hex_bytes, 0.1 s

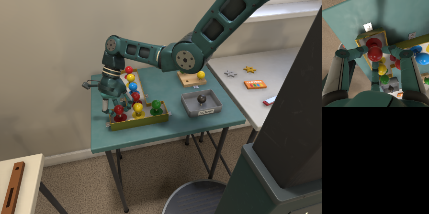R -169 556 587, 5 100 8, 54 -9 84, 39, tips 0 -29 153, 23 14 152, -24 14 152. Base. Camera 637, 0 68 73, 100 1 0

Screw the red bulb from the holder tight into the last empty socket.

7FF8017F7805832582B84800800800800800800800800800800800800
